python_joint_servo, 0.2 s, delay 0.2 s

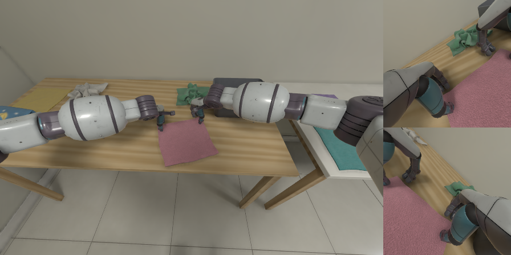R joints 101 35 -94 93 49 -49 47, 807 -35 803, 1 0 -100, 90 43 1, 42, tips 21 27 153, 30 89 155, 6 89 154. L joints 95 47 -89 106 34 -69 78, 755 168 802, 0 0 -100, -99 -11 0, 41, tips 21 -28 153, 30 -89 155, 6 -90 154. Torso joints 443. Base. Head 0 49. Camera 211 0 1395, 66 0 -75, 0 -100 0
right.servo_j([1.756, 0.616, -1.641, 1.624, 0.851, -0.847, 0.822])
right.gripper.move(0.042)
right.move_thumb(0.021, 0.027, 0.153)
right.move_index(0.030, 0.089, 0.155)
right.move_middle(0.006, 0.089, 0.154)
left.servo_j([1.652, 0.820, -1.551, 1.856, 0.599, -1.197, 1.356])
left.gripper.move(0.041)
left.move_thumb(0.021, -0.028, 0.153)
left.move_index(0.030, -0.089, 0.155)
left.move_middle(0.006, -0.090, 0.154)
torso.move(0.443)
base.move(0.000, 0.000, 0.000)
head.move(-0.001, 0.851)

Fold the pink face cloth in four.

right.servo_j([1.752, 0.618, -1.642, 1.625, 0.848, -0.845, 0.823])
right.gripper.move(0.033)
right.move_thumb(0.021, 0.032, 0.153)
right.move_index(0.030, 0.083, 0.155)
right.move_middle(0.006, 0.084, 0.154)
left.servo_j([1.654, 0.820, -1.565, 1.857, 0.593, -1.191, 1.366])
left.gripper.move(0.033)
left.move_thumb(0.022, -0.033, 0.153)
left.move_index(0.030, -0.084, 0.155)
left.move_middle(0.006, -0.085, 0.154)
torso.move(0.444)
